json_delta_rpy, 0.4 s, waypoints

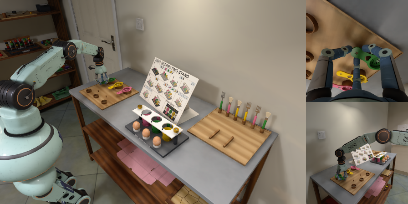R 596 335 858, 0 0 -100, 100 -2 0, 29, tips 0 -22 145, 21 11 145, -19 10 145. Base. Camera -95 -953 1596, 58 60 -55, 71 -70 -2

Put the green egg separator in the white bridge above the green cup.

{"arm": {"position": {"x": 0.0, "y": 0.0, "z": 4.1}, "grip": 0.09, "thumb": {"thumb_x": 0.0, "thumb_y": 10.8, "thumb_z": -4.0}, "index": {"index_x": -16.0, "index_y": -8.0, "index_z": -6.9}, "middle": {"middle_x": 17.0, "middle_y": -7.6, "middle_z": -7.4}}, "base": {"forward": 0.1, "left": -0.2, "turn_left": 0.0}}
